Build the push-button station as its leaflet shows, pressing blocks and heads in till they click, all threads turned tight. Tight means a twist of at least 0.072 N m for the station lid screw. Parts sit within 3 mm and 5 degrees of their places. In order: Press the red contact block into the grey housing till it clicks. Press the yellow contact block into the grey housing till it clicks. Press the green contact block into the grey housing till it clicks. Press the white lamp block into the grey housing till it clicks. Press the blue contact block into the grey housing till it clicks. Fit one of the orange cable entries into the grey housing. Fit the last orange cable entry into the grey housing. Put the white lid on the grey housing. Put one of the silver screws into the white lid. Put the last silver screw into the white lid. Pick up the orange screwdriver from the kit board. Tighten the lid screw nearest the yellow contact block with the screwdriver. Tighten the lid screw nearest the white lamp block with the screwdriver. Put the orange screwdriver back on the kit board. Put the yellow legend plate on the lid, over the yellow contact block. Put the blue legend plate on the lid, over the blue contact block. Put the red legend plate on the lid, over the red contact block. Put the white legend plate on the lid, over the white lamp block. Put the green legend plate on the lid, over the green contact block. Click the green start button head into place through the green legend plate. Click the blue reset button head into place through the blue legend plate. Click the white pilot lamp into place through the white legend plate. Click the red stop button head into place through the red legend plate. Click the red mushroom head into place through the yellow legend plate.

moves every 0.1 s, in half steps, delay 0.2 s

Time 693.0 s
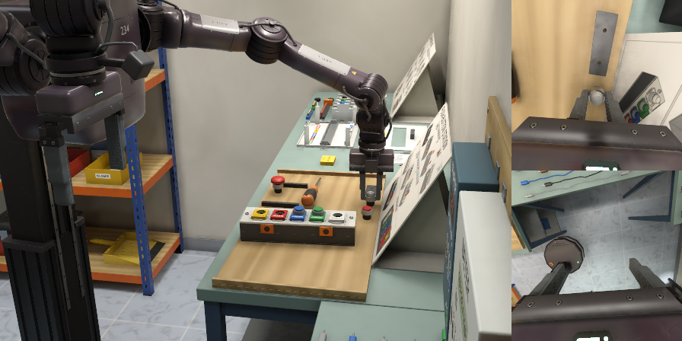C521 R441579437500600500467500406110e374501475 L563676641500600500598500482027e497571651

L486450483
L473450463
L456454435
L442462413
L433464400
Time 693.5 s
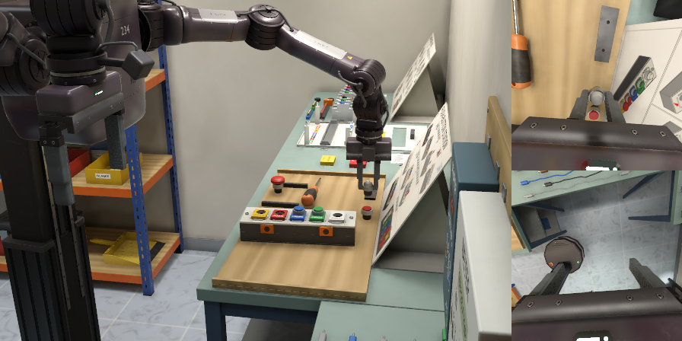C521 R441578437500600500467500406110e374501475 L558664632500600500598500482027e495563659

L430464395e507484490
L434468398e510484478
L442472406
L452486428
L466498451
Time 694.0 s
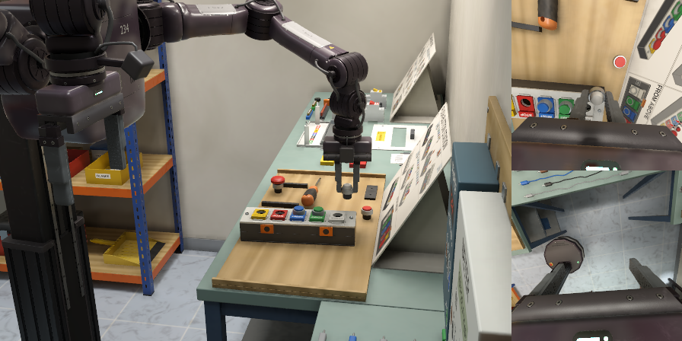C521 R441579437500600500467500406110e374501475 L539655602500600500598500482027e496559657

L480518476
L492528491
L498520501
L499506504
hold
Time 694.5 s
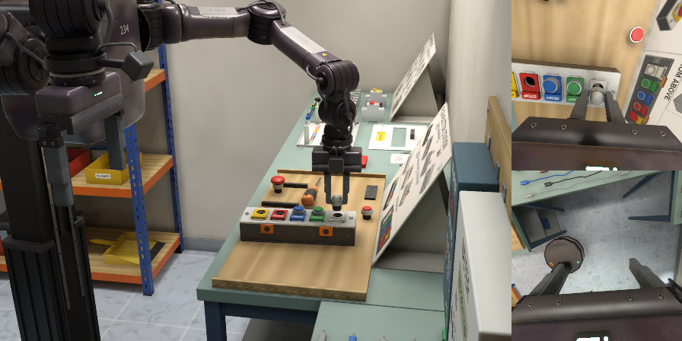C521 R441579437500600500467500406110e374501475 L536659597500600500598500482027e497561654

hold
hold
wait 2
L501498502
hold
hold
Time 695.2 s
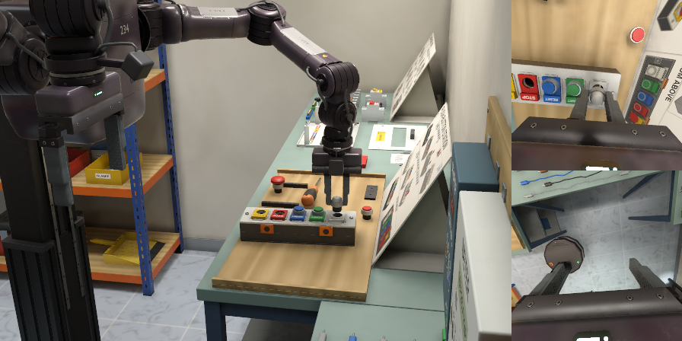C521 R441579437500600500467500406110e374501475 L536659597500600500598500482027e497561654

hold
L498508501
L498518499501502498500
L498522499
L498522501
L497524503
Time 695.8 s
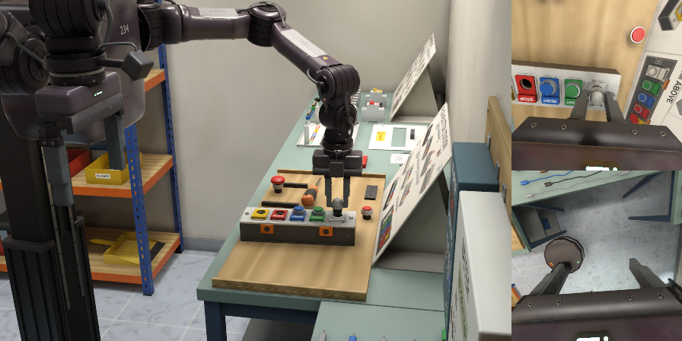C521 R441579437500600500467500406110e374501475 L536662597500600500598500482027e497563653

L497526503
L497528503
L497532503
L497528503
L497526503
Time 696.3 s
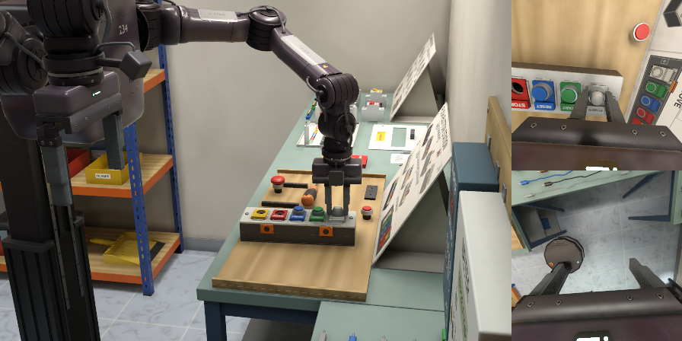C521 R440578437500600500467500406110e375501474 L536666597501600500598499482027e498565651

L494516505
L494506505
L494498505
L495492503
hold
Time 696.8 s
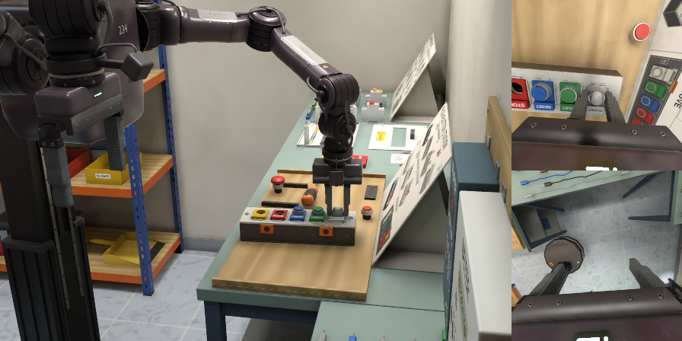C521 R441579437500600500467500406110e375501475 L536666597501600500598499481027e497565652

hold
hold
L499494502
hold
hold
